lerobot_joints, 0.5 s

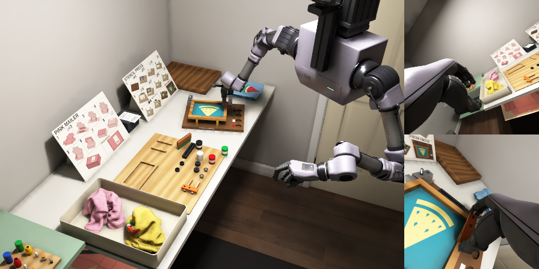R joints -59 55 74 27 -46 144, -53 -743 121, 1 0 -100, -63 -78 0, 75, tips 15 2 125, 25 92 125, 5 92 125, -12 42 56, -28 40 51. L joints -9 30 136 64 -57 -25, 434 181 411, 34 -41 -84, -54 65 -54, 40, tips 15 -19 124, 23 -74 126, 5 -74 125, -11 -40 66, -27 -38 59. Torso joints 763. Base. Camera 1360 927 1450, -49 -65 -59, -80 59 1
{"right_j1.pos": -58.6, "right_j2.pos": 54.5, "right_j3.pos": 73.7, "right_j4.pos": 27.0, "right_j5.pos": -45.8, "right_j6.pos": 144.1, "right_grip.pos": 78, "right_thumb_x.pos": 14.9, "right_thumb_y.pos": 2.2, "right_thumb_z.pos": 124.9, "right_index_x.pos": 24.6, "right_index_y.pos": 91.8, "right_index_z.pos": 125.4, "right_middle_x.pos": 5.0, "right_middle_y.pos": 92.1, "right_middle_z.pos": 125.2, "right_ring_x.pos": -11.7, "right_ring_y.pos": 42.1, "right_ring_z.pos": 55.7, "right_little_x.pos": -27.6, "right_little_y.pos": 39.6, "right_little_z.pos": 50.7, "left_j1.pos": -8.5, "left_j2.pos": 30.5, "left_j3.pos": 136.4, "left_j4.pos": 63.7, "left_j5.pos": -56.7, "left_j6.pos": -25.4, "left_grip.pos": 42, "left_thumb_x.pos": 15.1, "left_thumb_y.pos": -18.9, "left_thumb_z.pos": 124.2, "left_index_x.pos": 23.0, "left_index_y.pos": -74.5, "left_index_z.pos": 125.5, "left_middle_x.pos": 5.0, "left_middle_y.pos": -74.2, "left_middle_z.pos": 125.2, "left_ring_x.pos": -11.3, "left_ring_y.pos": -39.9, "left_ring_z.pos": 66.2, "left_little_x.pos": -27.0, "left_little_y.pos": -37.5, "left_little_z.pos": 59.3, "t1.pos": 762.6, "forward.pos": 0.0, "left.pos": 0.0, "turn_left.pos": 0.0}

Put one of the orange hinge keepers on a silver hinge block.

{"right_j1.pos": -53.5, "right_j2.pos": 49.8, "right_j3.pos": 57.0, "right_j4.pos": 33.1, "right_j5.pos": -36.7, "right_j6.pos": 132.2, "right_grip.pos": 62, "right_thumb_x.pos": 15.9, "right_thumb_y.pos": 21.0, "right_thumb_z.pos": 124.8, "right_index_x.pos": 23.6, "right_index_y.pos": 81.4, "right_index_z.pos": 125.8, "right_middle_x.pos": 5.0, "right_middle_y.pos": 81.8, "right_middle_z.pos": 124.4, "right_ring_x.pos": -11.6, "right_ring_y.pos": 42.2, "right_ring_z.pos": 55.6, "right_little_x.pos": -27.4, "right_little_y.pos": 39.7, "right_little_z.pos": 50.7, "left_j1.pos": -8.5, "left_j2.pos": 30.3, "left_j3.pos": 136.4, "left_j4.pos": 63.6, "left_j5.pos": -56.8, "left_j6.pos": -25.5, "left_grip.pos": 42, "left_thumb_x.pos": 15.2, "left_thumb_y.pos": -19.7, "left_thumb_z.pos": 124.5, "left_index_x.pos": 23.4, "left_index_y.pos": -73.8, "left_index_z.pos": 125.6, "left_middle_x.pos": 5.0, "left_middle_y.pos": -74.0, "left_middle_z.pos": 125.2, "left_ring_x.pos": -11.5, "left_ring_y.pos": -40.2, "left_ring_z.pos": 66.0, "left_little_x.pos": -27.3, "left_little_y.pos": -37.7, "left_little_z.pos": 59.0, "t1.pos": 762.8, "forward.pos": 0.1, "left.pos": -0.1, "turn_left.pos": 0.0}
